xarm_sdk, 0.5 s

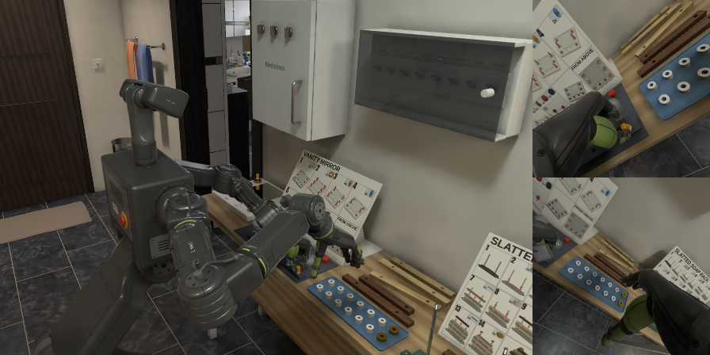R 321 -443 207, -1 0 -100, 100 -1 -1, 96, tips 15 -12 123, 21 106 124, 4 106 125, -13 107 122, -28 104 102. L 412 -196 36, 0 0 -100, -100 2 0, 3, tips 15 -33 125, 16 -57 126, 6 -44 74, -10 -40 66, -22 -39 59. Base. Camera -329 -1118 831, 51 77 -38, 83 -56 0
right.set_servo_cartesian([321.1, -442.7, 207.2, -179.4, -0.2, 89.5])
right.set_gripper_position(850)
right.move_thumb(15.0, -12.0, 123.1)
right.move_index(21.1, 105.7, 124.2)
right.move_middle(4.0, 106.2, 125.3)
right.move_ring(-12.5, 106.7, 121.6)
right.move_little(-28.2, 104.4, 102.2)
left.set_servo_cartesian([411.5, -195.9, 35.6, 179.8, 0.1, -91.3])
left.set_gripper_position(24)
left.move_thumb(15.4, -32.9, 125.0)
left.move_index(16.3, -57.1, 126.3)
left.move_middle(6.0, -44.0, 73.7)
left.move_ring(-10.3, -40.1, 66.0)
left.move_little(-21.7, -38.8, 59.2)
base.move(0.0, 0.0, 0.0)

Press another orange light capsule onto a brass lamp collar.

right.set_servo_cartesian([321.2, -442.6, 207.2, -179.4, -0.2, 89.5])
right.move_thumb(14.9, -11.9, 123.1)
left.set_servo_cartesian([411.5, -195.9, 35.1, 179.7, 0.1, -91.3])
left.set_gripper_position(0)
left.move_thumb(16.0, -42.8, 122.4)
left.move_index(17.2, -47.9, 122.8)
left.move_middle(6.1, -44.1, 68.6)
left.move_ring(-10.2, -40.2, 60.9)
left.move_little(-21.1, -39.8, 54.6)
base.move(-0.2, 0.1, 0.0)
